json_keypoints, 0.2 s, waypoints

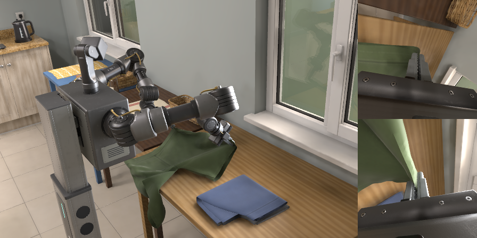R 610 -215 918, 65 0 -76, 76 0 65, 3. L 527 191 883, 65 0 -76, 76 0 65, 3. Base. Camera -435 -1486 1836, 47 77 -43, 83 -55 -8
{"right": {"points": [532.1, -215.0, 1009.1, 601.0, -215.0, 910.2, 618.7, -215.0, 925.3]}, "left": {"points": [449.1, 190.6, 973.9, 536.1, 190.9, 890.4, 518.5, 190.9, 875.4]}, "base": [0.0, 0.0, 0.000]}

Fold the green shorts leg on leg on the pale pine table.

{"right": {"points": [555.1, -210.8, 997.3, 625.3, -210.4, 899.2, 643.8, -210.5, 915.6]}, "left": {"points": [472.9, 195.6, 966.9, 559.6, 195.5, 883.2, 544.5, 195.5, 870.1]}, "base": [0.1, 0.0, 0.000]}
